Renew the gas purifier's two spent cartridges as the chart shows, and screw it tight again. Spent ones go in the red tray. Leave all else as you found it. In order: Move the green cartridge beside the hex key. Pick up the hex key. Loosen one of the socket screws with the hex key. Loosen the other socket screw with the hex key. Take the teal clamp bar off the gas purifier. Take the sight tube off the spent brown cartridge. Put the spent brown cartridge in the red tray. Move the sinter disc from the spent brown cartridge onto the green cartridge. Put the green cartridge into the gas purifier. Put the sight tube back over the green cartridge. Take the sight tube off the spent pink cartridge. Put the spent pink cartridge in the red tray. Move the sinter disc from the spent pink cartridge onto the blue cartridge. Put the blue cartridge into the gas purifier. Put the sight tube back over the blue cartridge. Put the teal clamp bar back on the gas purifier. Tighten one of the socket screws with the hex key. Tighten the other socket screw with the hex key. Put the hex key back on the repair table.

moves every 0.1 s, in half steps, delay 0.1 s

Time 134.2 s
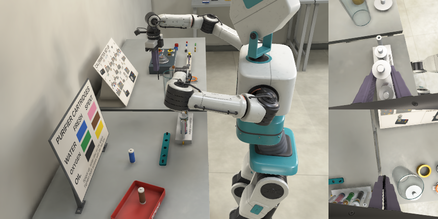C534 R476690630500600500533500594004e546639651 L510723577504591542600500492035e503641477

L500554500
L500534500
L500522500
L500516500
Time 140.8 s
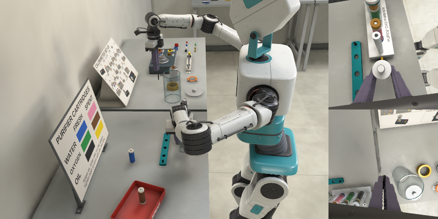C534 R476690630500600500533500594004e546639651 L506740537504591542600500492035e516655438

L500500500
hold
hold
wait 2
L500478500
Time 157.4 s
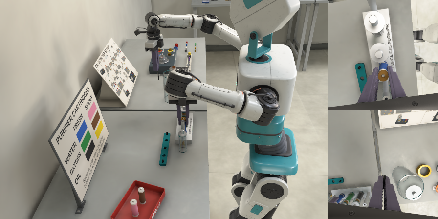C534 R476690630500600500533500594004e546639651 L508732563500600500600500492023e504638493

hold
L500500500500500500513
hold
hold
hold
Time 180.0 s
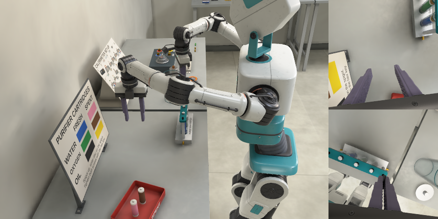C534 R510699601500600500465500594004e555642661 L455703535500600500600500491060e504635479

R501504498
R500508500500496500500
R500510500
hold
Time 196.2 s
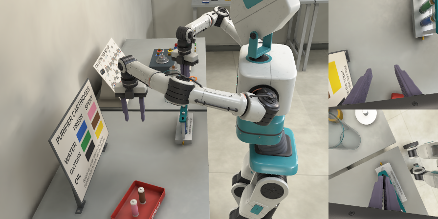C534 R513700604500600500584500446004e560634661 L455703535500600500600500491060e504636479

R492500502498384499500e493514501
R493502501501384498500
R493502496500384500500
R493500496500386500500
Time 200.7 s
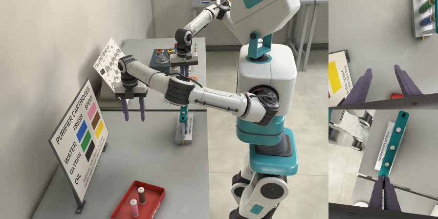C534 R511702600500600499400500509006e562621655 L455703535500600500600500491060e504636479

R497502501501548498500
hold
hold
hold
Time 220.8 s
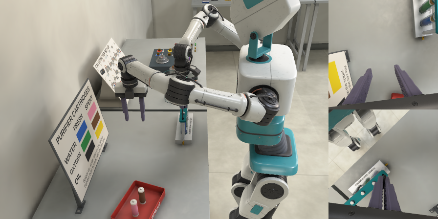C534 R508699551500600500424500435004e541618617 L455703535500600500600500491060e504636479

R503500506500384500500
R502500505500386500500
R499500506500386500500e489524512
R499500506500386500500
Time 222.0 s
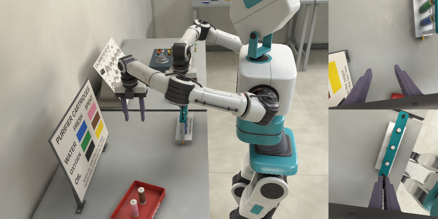C534 R507699554500600500598500520004e533637625 L455703535500600500600500491060e504635479

R496502495502386501500
R494500494502384501500
R497500494500384500500
R498500495500384500500
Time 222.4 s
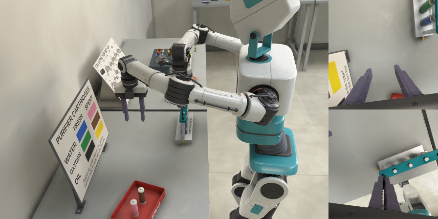C534 R506700553500600500548500588004e531642623 L455703535500600500600500491060e504635479

R501500494500384500500
R501500494500386500500
R501500494500386500500
R503502495502392501500e498504495
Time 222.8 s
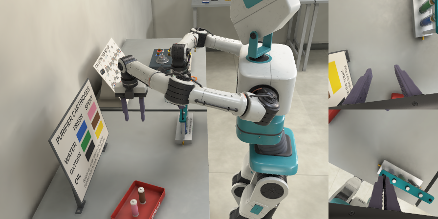C534 R506700552500600500463500593004e529646622 L455703535500600500600500491060e504635479

R502504496502432501500
R501504498
R500506500
R500508500498500499500
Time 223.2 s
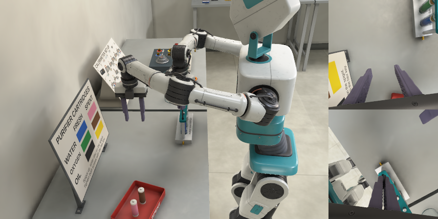C534 R506700551500600500429500570004e529647621 L455703535500600500600500491060e504636479

R500506500
hold
hold
R499502502500548500500
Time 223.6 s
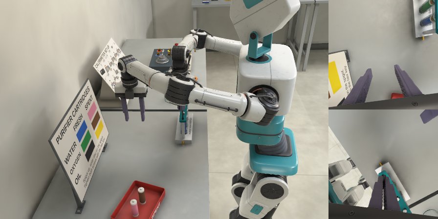C534 R506701551500600500429500570004e529647622 L455703535500600500600500491060e504636479

R497502505500598500500
R497502505500614500500
R499502506500616500500
R501502507500616500500
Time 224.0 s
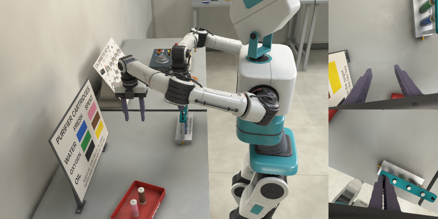C534 R506701552500600500490500600004e530646622 L455703535500600500600500491060e504636479

R502502505500616500500
R503502506500616500500
R504502505500616500500e508480506
R505502503498616499500
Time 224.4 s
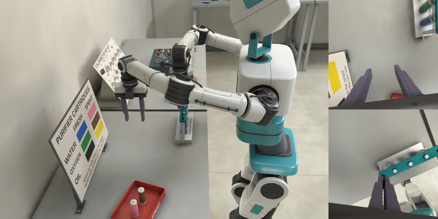C534 R506701553499600500571500571004e531643624 L455703535500600500600500491060e504636479

R506502501500616500500
R506502501500616500500
R507502499500616500500
R505502498498616499500e509474500
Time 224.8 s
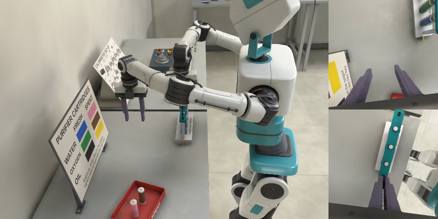C534 R507701554500600500600500490004e532638624 L455703535500600500600500491060e504636479

R506502497498616499500
R505502496500616500500
R504502493500616500500
R504502493500616500500
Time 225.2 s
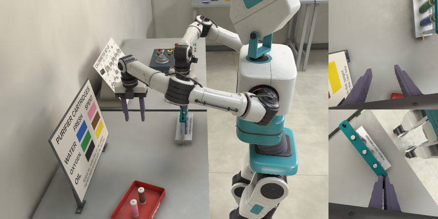C534 R509701553500600500555500417005e534633624 L455703535500600500600500491060e504636479

R501502494500616500500
R499502493500616500500e513466484
R499502493500616500500
R497502494500616500500
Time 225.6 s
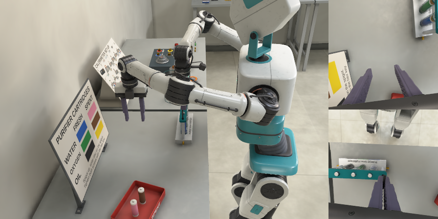C534 R509701552500600500460500408005e537624621 L455703535500600500600500491060e504636479

R496502495500616500500
R496502495501616498500
R495500497502608501500
R496494498502564501500
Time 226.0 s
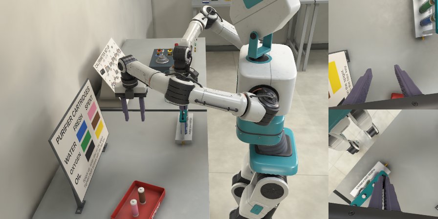C534 R508701551500600500408500461004e539620618 L455703535500600500600500491060e504636479

R500488500500508500500
R504488502500450500500
R504494505500406500500
R504498505500388500500
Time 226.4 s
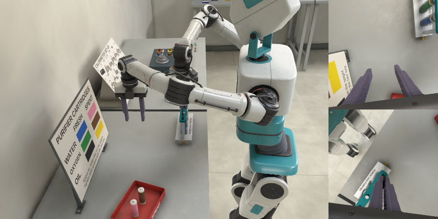C534 R508700551500600500412500453004e540618617 L455703535500600500600500491060e504636479

R503500504500384500500
R503502504500384500500
R502502505500386500500
R501500507500386500500e491524513
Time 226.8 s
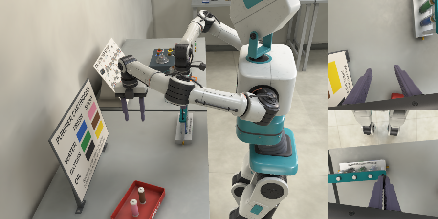C534 R509700552500600500480500402004e537625621 L455703535500600500600500491060e504636479

R499500506500386500500
R497500505500384500500
R496502507501384498500
R495500504501386498500
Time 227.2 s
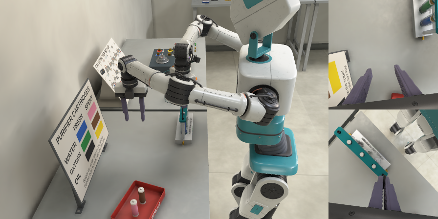C534 R508700554500600500570500429004e534633624 L455703535500600500600500491060e504635479

R494500503500386500500
R495500502500384500500e494520503
R495500502500384500500
R492500498500384500500
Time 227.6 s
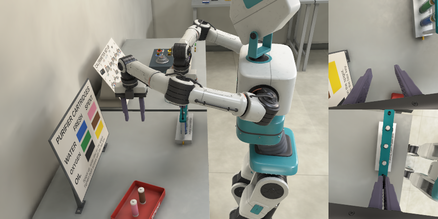C534 R507700554500600500600500498004e533637624 L455703535500600500600500491060e504635479

R495502497500384500500
R496502495500386500500
R496500495500386500500
R497500494500384500500
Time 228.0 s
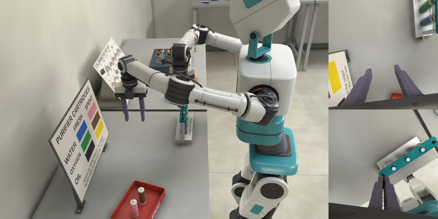C534 R506700553500600500566500575004e531642624 L455703535500600500600500491060e504635479

R497500494500384500500e496508491
R499502493500384500500
R501500494500384500500
R503500495502386501500
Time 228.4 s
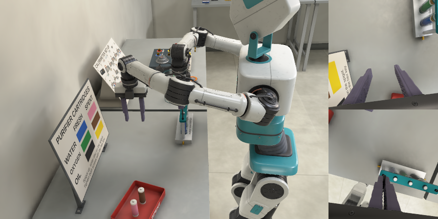C534 R506700552500600500473500596004e529646622 L455703535500600500600500491060e504636479

R503500495502394501500
R502502496500432500500
R501504498
R500508500
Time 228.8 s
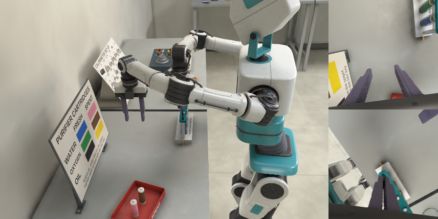C534 R506700551500600500429500570004e529648621 L455703535500600500600500491060e504636479

R500510500500500500500
hold
hold
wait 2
R499502502500548500500
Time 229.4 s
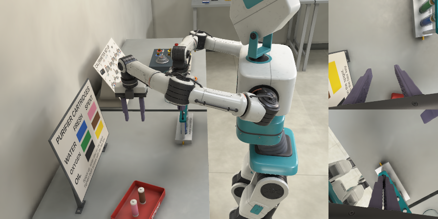C534 R506701551500600500429500570004e529649621 L455703535500600500600500491060e504636479

R497502505500594500500
R497502505500610500500
R499502506500612500500
R501502507500612500500
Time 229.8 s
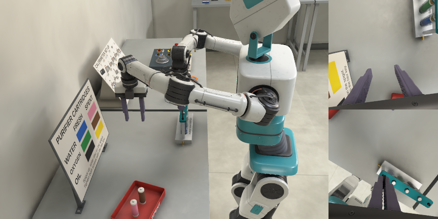C534 R506701552500600500477500597004e529647622 L455703535500600500600500491060e504636479

R502502505500612500500e508480511
R503502506500612500500
R504502505500612500500
R505502503500612500500
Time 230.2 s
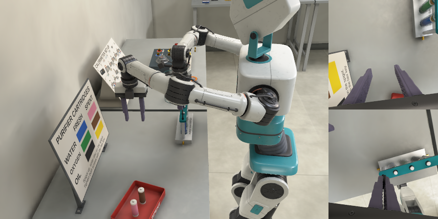C534 R506702553500600500567500574004e531642624 L455703535500600500600500491060e504636479

R505502503498612499500
R506502501498612499500
R507502499500612500500
R508502498500612500500
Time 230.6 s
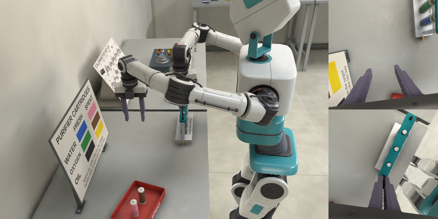C534 R507702554500600500600500509004e532640625 L455703535500600500600500491060e504636479

R506502497500612500500e508474498
R505502496500612500500
R505502496500612500500
R503502495500612500500
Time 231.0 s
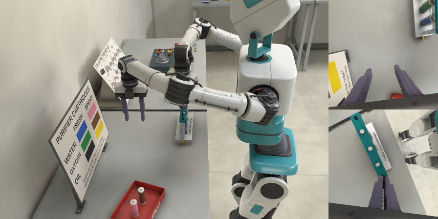C534 R508702554500600500572500431005e533635624 L455703535500600500600500491060e504635479

R501502494500612500500
R501502494500612500500
R499502493500612500500e511470488
R498502495500612500500
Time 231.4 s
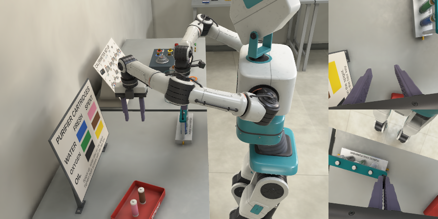C534 R509702552500600500495500400004e535630622 L455703535500600500600500491060e504636479

R497502494500612500500
R496502495500612500500
R495502497500610500500
R495502497500598500500
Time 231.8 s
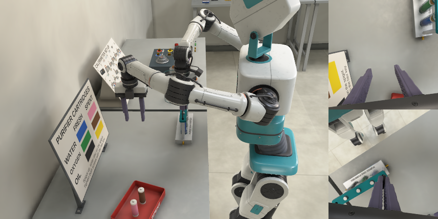C534 R508702551500600499422500437005e538623620 L455703535500600500600500491060e504636479

R496502498503578499500
R497502501503546499500
R497502501501520498500
hold
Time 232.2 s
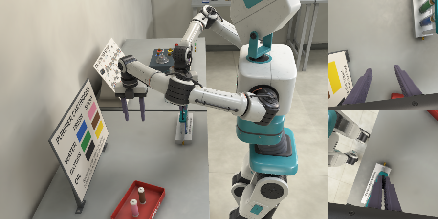C534 R508702550499600500401499486007e540619617 L455703535500600500600500491060e504636479

hold
R502502501501472498500
R504500502500444500500
R504494502500460500500
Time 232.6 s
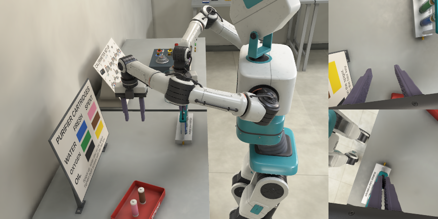C534 R508702551500600500402500480006e539620617 L455703535500600500600500491060e504635479

R502488501501486498500
R500480500
R500476500500496500500
R500474500501478503500
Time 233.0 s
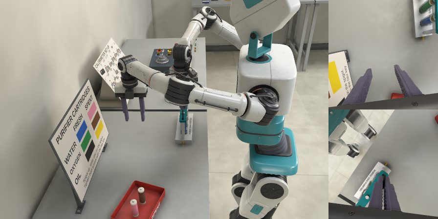C534 R508699551501600500407501462005e539620618 L455703535500600500600500491060e504635479

R501474498500454504500
R503478499499426506500
R507484499501402507500
R510486498502394508500
